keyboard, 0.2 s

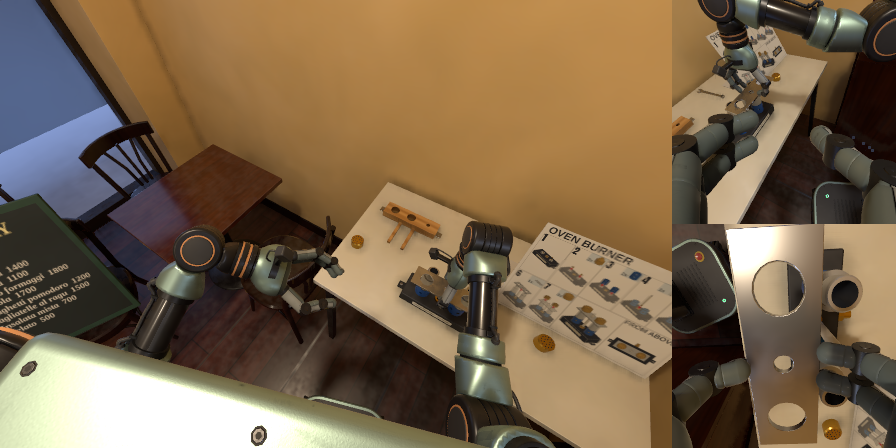R 290 678 292, 0 100 0, 55 0 84, 48, tips 0 -33 131, 12 31 131, -12 31 131. L -9 482 216, 88 46 -8, -14 11 -98, 42, tips 0 30 146, 12 -29 147, -12 -29 147. Base. Head 12 53. Camera 884, 0 80 60, 100 0 0

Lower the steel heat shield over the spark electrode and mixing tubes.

R> d18 f3 w21 e1 x15
